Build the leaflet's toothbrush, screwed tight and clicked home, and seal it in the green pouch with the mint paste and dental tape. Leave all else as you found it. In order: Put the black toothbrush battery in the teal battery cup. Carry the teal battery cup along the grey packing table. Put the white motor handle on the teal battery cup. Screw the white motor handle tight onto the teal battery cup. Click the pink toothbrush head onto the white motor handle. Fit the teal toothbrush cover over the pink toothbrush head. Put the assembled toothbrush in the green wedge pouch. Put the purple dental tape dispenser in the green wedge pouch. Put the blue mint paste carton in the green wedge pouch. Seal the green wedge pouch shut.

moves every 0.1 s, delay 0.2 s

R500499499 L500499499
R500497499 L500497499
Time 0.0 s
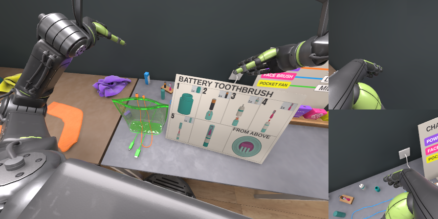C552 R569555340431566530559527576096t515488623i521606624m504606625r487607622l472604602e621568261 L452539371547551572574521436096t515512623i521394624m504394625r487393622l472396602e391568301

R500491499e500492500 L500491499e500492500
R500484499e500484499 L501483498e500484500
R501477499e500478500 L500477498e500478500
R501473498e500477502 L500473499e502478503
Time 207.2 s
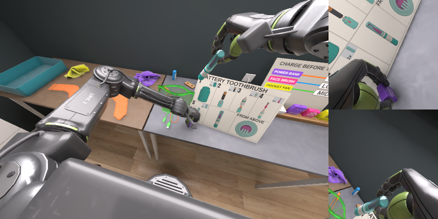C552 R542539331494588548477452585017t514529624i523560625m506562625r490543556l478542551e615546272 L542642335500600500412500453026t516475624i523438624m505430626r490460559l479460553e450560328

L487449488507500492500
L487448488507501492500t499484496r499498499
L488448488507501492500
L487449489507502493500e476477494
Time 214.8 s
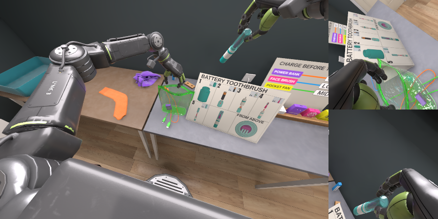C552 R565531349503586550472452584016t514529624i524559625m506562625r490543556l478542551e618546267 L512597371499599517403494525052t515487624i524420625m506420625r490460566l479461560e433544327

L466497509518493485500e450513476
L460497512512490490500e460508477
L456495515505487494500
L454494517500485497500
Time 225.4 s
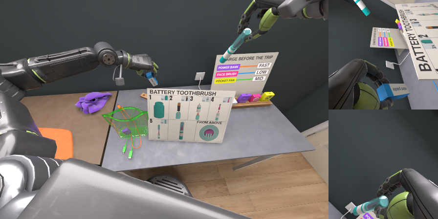C552 R565531350503586550472452584016t514529624i524559625m506562625r490543556l478542551e619546267 L483584370515587547404524485023t514474624i523436625m506435625r490458556l478458551e391546302

L495498497 B471527534
B466532540
B466532539
B473526531
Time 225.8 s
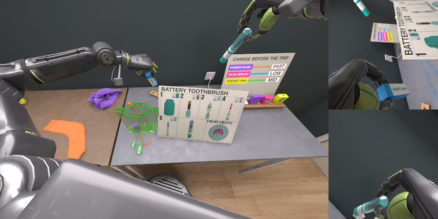C552 R564531349502587550473452584016t514529624i524559625m506562625r490543556l478542551e620545266 L482584369514587547404523486023t514474624i523436625m506435625r490458556l478458551e391546304

B485514517
B493507509
B491512513
L503500501 B482523526
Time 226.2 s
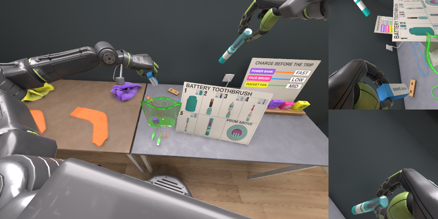C552 R566530350504586550472452583016t514529624i524559625m506562625r490543556l478542551e623546269 L485584371516587547404525486023t514474624i523436625m506435625r490458556l478458551e395546305

B473533537
B469537541
B472535536
B480525526
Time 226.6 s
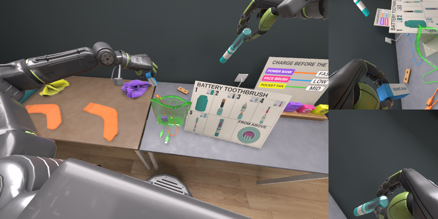C552 R563531349502587550473452584016t514529624i524559625m506562625r490543556l478542551e619545265 L481584369514587546404523486023t514474624i523436625m506435625r490458556l478458551e391546303

Rt503521494 B491511512
hold
B503497500
hold
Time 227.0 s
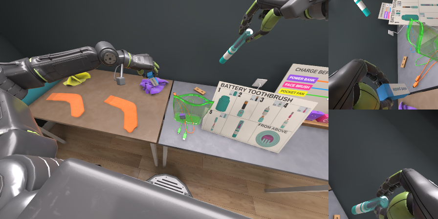C552 R567530350504586550472453583016t514529624i524559625m506562625r490543556l478542551e624546268 L486584371516587547404525486023t514474624i523436625m506435625r490458556l478458551e396546305

hold
B501500501
B501500502
B502499502
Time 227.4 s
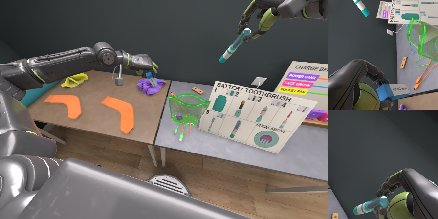C552 R565531349503587550472453584016t515529624i524559625m506562625r490543556l478542551e618546267 L483584370515587547404524486023t514474624i523436625m506435625r490458556l478458551e390546302

B503498502
B504497503
B504497504
B504498504
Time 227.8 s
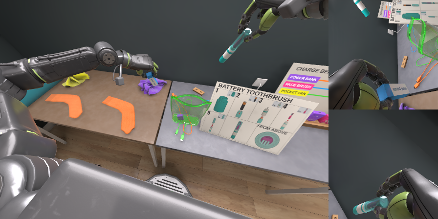C552 R565531350503587550472452584016t515529624i524559625m506562625r490543556l478542551e619546267 L484584370515587547404524486023t514474624i523436625m506435625r490458556l478458551e391546303

B504498504
B504498504
B505498505
B505497504
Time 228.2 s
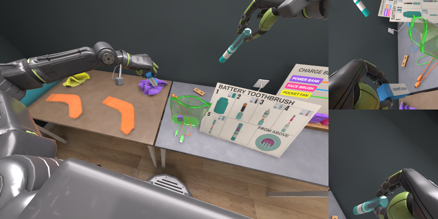C552 R565531350503586550472452584016t515529624i524559625m506562625r490543556l478542551e619546267 L483584370515587547404524486023t514474624i523436625m506435625r490458556l478458551e390546302

B504497504
B503498504
B503498503
B503498503
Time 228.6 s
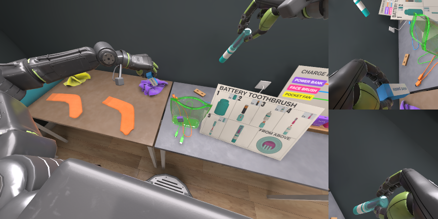C552 R565531350503587550472453584016t515529624i524559625m506562625r490543556l478542551e619546267 L483584370515587547404524486023t514474624i523436625m506435625r490458556l478458551e390546302

B503499502
B502499502
hold
hold
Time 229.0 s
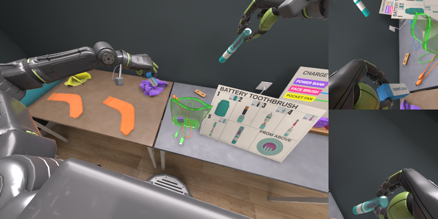C552 R565531350503586550472452584016t515529624i524559625m506562625r490543556l478542551e619546267 L483584370515587547404524486023t514474624i523436625m506435625r490458556l478458551e390546302

hold
hold
hold
hold
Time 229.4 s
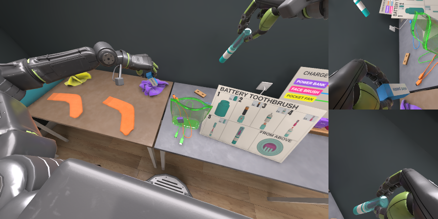C552 R565531350503586550472452584016t515529624i524559625m506562625r490543556l478542551e619546267 L483584370515587547404524486023t514474624i523436625m506435625r490458556l478458551e390546302

hold
hold
hold
L510491494499502502500
L520483489499505503500
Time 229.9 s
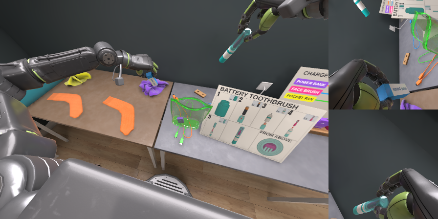C552 R565531350503587550472452584016t515529624i524559625m506562625r490543556l478542551e619546267 L483584370515587547404524486023t514474624i523436625m506435625r490458556l478458551e391546302

L530477483500509503500
L537477479500511502500
L541482477501513500500
L543489476502514498500e523492517
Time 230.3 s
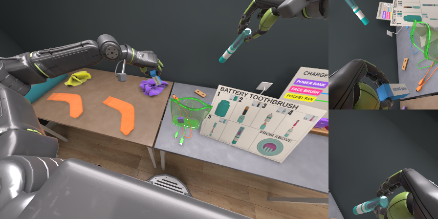C552 R565531350503586550472453584016t515529624i524559625m506562625r490543556l478542551e619546267 L491578366515588545402521493023t514474624i523436625m506435625r490458556l478458551e395543306

L543495476501513499500
L544498476500512502500
L545503477498509509500
L544506477497505516500
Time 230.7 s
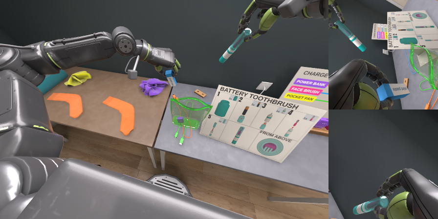C552 R565531350503586550472453584016t515529624i524559625m506562625r490543556l478542551e619546267 L510573356524587542403521513023t514474624i523436625m506435625r490458556l478458551e404539314

L540509479497502520500e560474518
L535512482498501521500e561475512
Rt504521493i498490497 L527510486499501518500
L518507490499501513500
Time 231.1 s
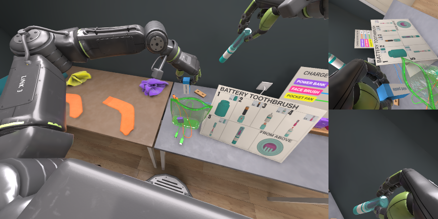C552 R565531350503587550472453584016t515529624i524559625m506562625r490543556l478542551e619546267 L528577347508593536402500521023t514474624i523436625m506435625r490458556l478458551e426532323

L507503495499500507500
L500500498500500502500
hold
hold
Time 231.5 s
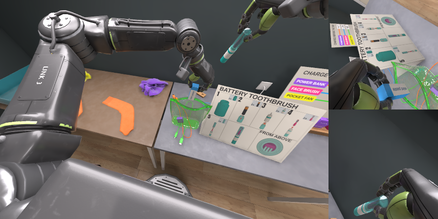C552 R565531350503586550472452584016t516529624i523560625m506562625r490543556l478542551e618546267 L536580342489593535405480523023t514474624i523436625m506435625r490458556l478458551e443526325

Rt501521493i498489496
hold
hold
L498499500
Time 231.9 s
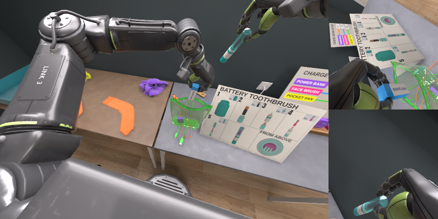C552 R565531350503586550472452583016t516529624i523560625m506562625r490543556l478542551e619545267 L536580342489593535405480523023t514474624i523436625m506435625r490458556l478458551e443526325

hold
hold
L499499499
hold
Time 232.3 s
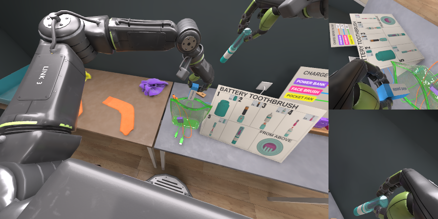C552 R565531350503586550472452584016t515529624i523560625m506562625r490543556l478542551e618546267 L535580343489593535405480523023t514474624i523436625m506435625r490458556l478458551e443526325

L499506499500499500500
L500517500500496500500
L500527500499496500500
L499531499498498500500e503513504
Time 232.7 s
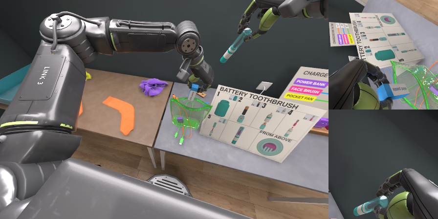C552 R565531350503586550472452584016t515529624i523560625m506562625r490543556l478542551e618546267 L535582343489593535404480522023t514474624i523436625m506435625r490458556l478458551e443527325

L499532498498500500500e503514504
L499533498497501500500e503517504
L499533497495500500500
L499532498495500500500
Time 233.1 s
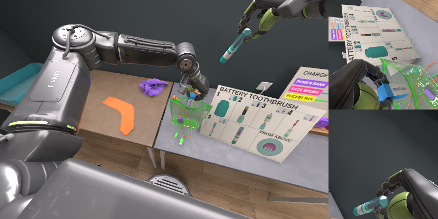C552 R565531350503586550472452584016t515529624i523560625m506562625r490543556l478542551e618546267 L536595343487594532404481519023t514474624i523436625m506435625r490458556l478458551e444533327

L499532498495501500500
L499532498495501500500
L499532498495500499500
Rt500521493m500489495 L499532498496500499500e503521501
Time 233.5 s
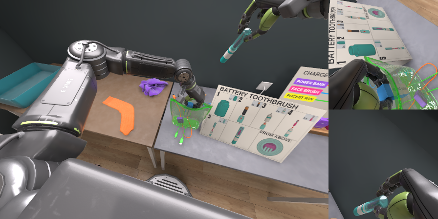C552 R565531350503586550472452584016t515529624i523560625m506562625r490543556l478542551e618546267 L536612342487596524404482522023t514474624i523436625m506435625r490458556l478458551e446542328

L499531498497500499500e504517500
L499528498498500500500e506518500
L499524498499500500500e506517500
L500520498
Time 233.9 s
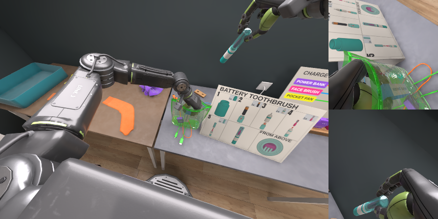C552 R565531349503586550472452583016t514530624i523560625m506562625r490543556l478542551e618546267 L536626341488598518404484523023t514474624i523436625m506435625r490458556l478458551e447551329

L499514498
Rt503520493
L499500499
hold
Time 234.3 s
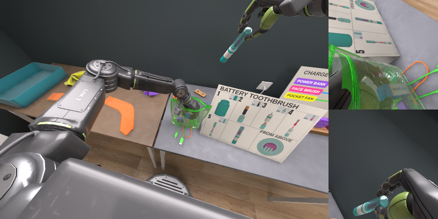C552 R565530349503586550472452584016t514530624i523560625m507562625r490543556l478542551e618545267 L536634341488598517404484523023t514474624i523436625m506435625r490458556l478458551e449556329

hold
Li499509498m500506498r500499500
Lt501492498i500502499m500500499r500500503l501501502
Lt501504500i500492500m501491500r500501504l501501503
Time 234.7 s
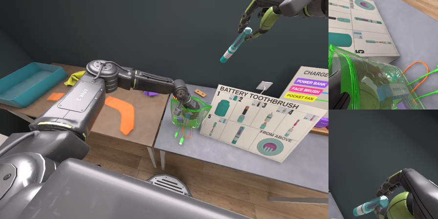C552 R565530350503586550472452583016t514529624i523560625m507562625r490543556l478542551e618545267 L536634341488598517404484523023t514474624i523436625m506435625r490458556l478458551e449556329

Lt501511501i500487500m500487501r500501506l500501505
Lt501513501i500487500m500487501r500501504l500501504
L499497499t500509500m500493500
Rt504521494 L499486500t500503500i500497500m500498500r500500502l500500502
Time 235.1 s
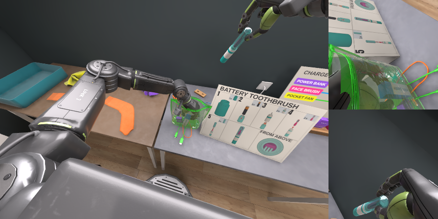C552 R565530350503586550472452584016t514529624i523560625m507562625r490543556l478542551e618545267 L536634340488598517404484523039t515480624i523426625m506425625r490459561l478459555e449556329

R498496499500499500500 L499474500r500500502l500500502
R496485498498496500500 L498467500502500500500r500500502
R492472497497492499500e496493506 L499464500503500500500r500500502e497478500
R488459495497487497500e487474512 L499463500504500501500r500500502l501500501e498475498
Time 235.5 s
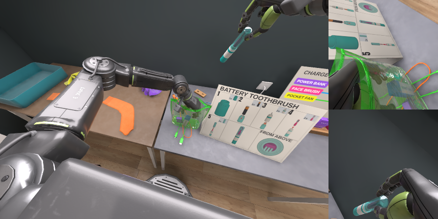C552 R565529350502587550471453583016t515529624i523560625m506562625r490543556l478542551e618545267 L536627341488598518404484523049t515485625i524421625m506421625r490459564l478460558e448553329

R484454494497484494500 L499463501505500501500e499478499
R476457491500483493500 L498464500505499500500l500501501e497479498
R468467489503483493500 L498463500505499499500l500501501e495479497
R467497489504483493500 L492465501503499498500e488485497
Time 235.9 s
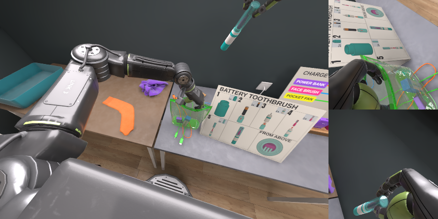C552 R559513348497589545452459578016t515529624i523560625m506562625r490543556l478542551e613536272 L536612342487596524404482521049t515485625i523421625m506421626r490459566l479460559e446544328

R472525490504483493500 L483465503502499495500e474486495
R480543493502484492500 L468471508503497488500
R487549496500484493500 L454478510504495483500
R489549498496485494500 L447480511506495481500
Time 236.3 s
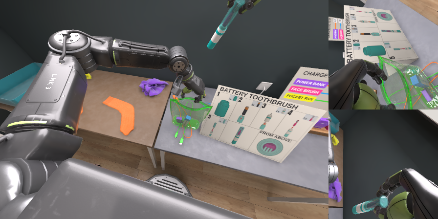C552 R547513344495587549432461562016t515529624i523560625m506562625r490543556l478542551e609534276 L533598343491595529403485519049t515485625i523421625m506421626r490459566l478461560e440535327

R491549498492486494500 L448482511507495482500
R493548499487486494500 L455485509506496485500e446513470
R495548500482487494500 L465487507505498489500e462508474
R496545501480487494500 L482493504503499494500e480505485
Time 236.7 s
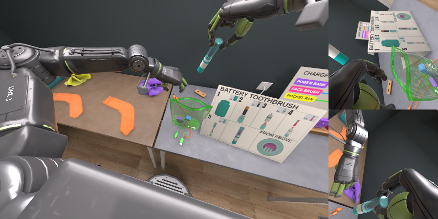C552 R542538343493591540414474545016t515529624i523560625m506562625r490543556l478542551e611546277 L510588349517591538402514511049t515485625i523421625m506421626r490459566l478461560e409540317

R497543501480487494500 L496498501e494504496
R497536501483489495500 Le501500501
R497527500486491495500 L501499499
R498514498492495497500
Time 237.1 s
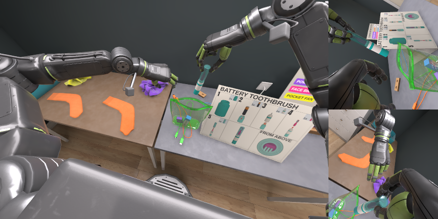C552 R541556342496599514406492533016t515529624i523560625m506562625r490543556l478542551e605552282 L504585351524588542403521510049t515485625i523421625m506421626r490459566l478461560e398543309

R499503498498498499500
hold
R501498498
hold
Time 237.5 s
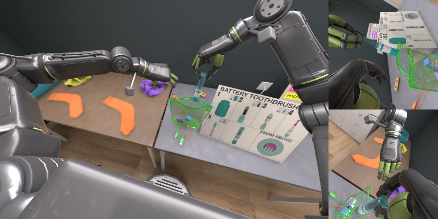C552 R540564342500600500403500525016t515529624i523560625m506562625r490543556l478542551e600553286 L503585351523588542403521510049t515485625i523421625m506421626r490459566l478461560e398542309

hold
hold
R501498499 L502499498
hold
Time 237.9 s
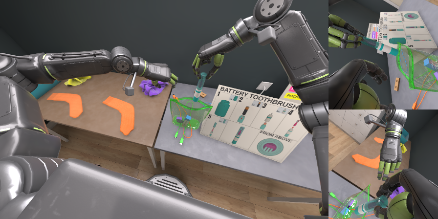C552 R540564342500600500403500525016t515529624i523560625m506562625r490543556l478542551e600553286 L503585351523588542403521510049t515485625i523421625m506421626r490459566l478461560e398542309

hold
hold
hold
R503510500500501499500
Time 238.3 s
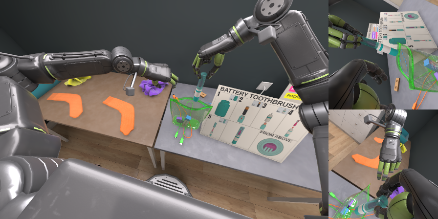C552 R540564342500600500403500525016t515529624i523560625m506562625r490543556l478542551e600553286 L504585351523588542403521510049t515485625i523421625m506421626r490459566l478461560e398542309

R505522500499502498500
R505528499499501497500
R503529499499501496500
R503530498499500495500
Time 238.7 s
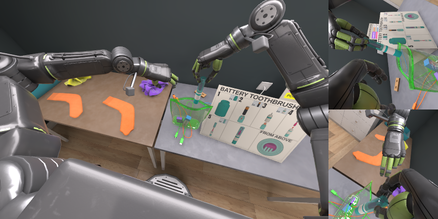C552 R541571343502600499404502527016t515529624i523560625m506562625r490543556l478542551e601555285 L504585351523588542403521510049t515485625i523421625m506421626r490459566l478461560e398542309

R503530497499500495500e503510496
R504531496499500495500
R505530496499500496500
R505530497499500496500
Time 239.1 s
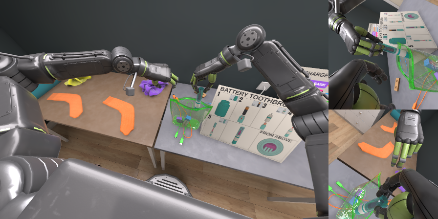C552 R542583342508600497404509527016t515529625i523560625m506562625r490543556l478542551e602561284 L504585351523588542403521510049t515485625i523421625m506421626r490459566l478461560e398542309

R505530497499500496500
R505530496499500496500
R504528496500500496500
R503524497
